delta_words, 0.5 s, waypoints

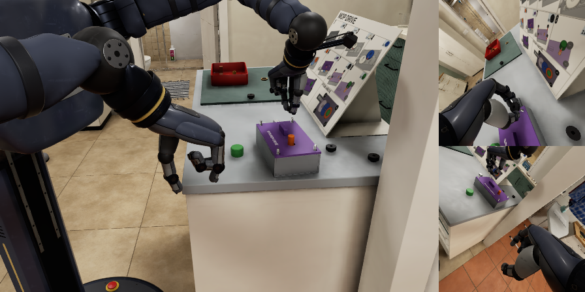R -47 280 449, 0 100 0, 90 0 43, 27, tips 15 17 124, 15 75 125, 6 43 74, -10 41 66, -21 39 59. L 165 312 821, 0 100 0, 17 0 -99, 15, tips 15 -31 124, 24 -62 126, 7 -61 125, -10 -43 56, -22 -42 51. Base. Camera 1286, -2 45 89, 100 4 0

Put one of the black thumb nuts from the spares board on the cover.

R right 0 close 1t500500500i500500500m500500500l500499499 L right 3 down 9 near 1 tipaway 0 close 15t502482494i498510497m500507497r500500500l500500500 B500500500
